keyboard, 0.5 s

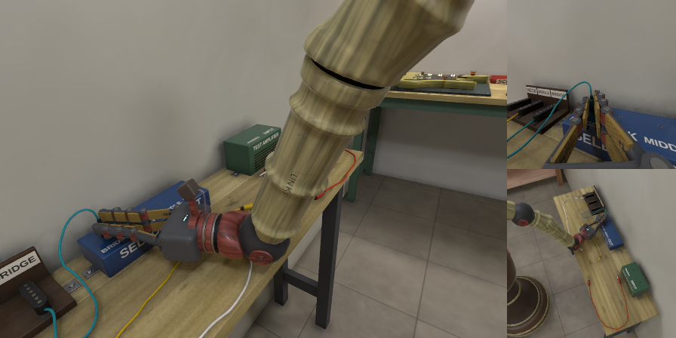R -273 291 387, -98 0 18, 18 -2 98, 10. Base. Camera 360, -3 45 89, 100 6 0

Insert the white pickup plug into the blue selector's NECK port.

> z15
